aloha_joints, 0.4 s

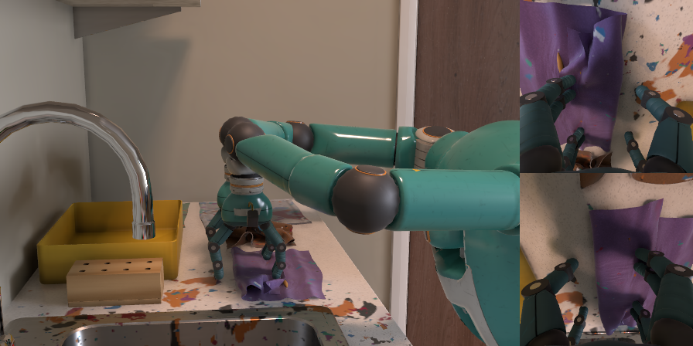R joints 112 44 -65 85 93 -99 -115, 542 -60 22, -1 0 -100, -100 -1 1, 81, tips 0 -50 146, 12 48 147, -12 49 147. L joints 113 44 -66 85 -87 99 67, 541 51 23, 0 -1 -100, 100 0 0, 87, tips 0 52 145, 12 -51 146, -12 -53 146. Torso joints 393. Base. Camera 637 1159 412, -11 -98 -18, -99 11 -1
[1.965, 0.761, -1.148, 1.487, -1.518, 1.720, 1.161, 0.69, 0.000, 0.052, 0.145, 0.012, -0.051, 0.146, -0.012, -0.053, 0.146, 1.955, 0.774, -1.142, 1.481, 1.627, -1.731, -2.006, 0.64, 0.000, -0.050, 0.146, 0.012, 0.048, 0.147, -0.012, 0.049, 0.147, 0.393, 0.000, 0.000, 0.000]

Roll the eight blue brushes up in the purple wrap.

[1.960, 0.769, -1.147, 1.511, -1.517, 1.718, 1.177, 0.76, 0.000, 0.057, 0.145, 0.012, -0.055, 0.146, -0.012, -0.056, 0.146, 1.949, 0.781, -1.140, 1.507, 1.628, -1.730, -1.989, 0.73, 0.000, -0.055, 0.146, 0.012, 0.054, 0.147, -0.012, 0.054, 0.147, 0.393, 0.000, 0.000, 0.000]
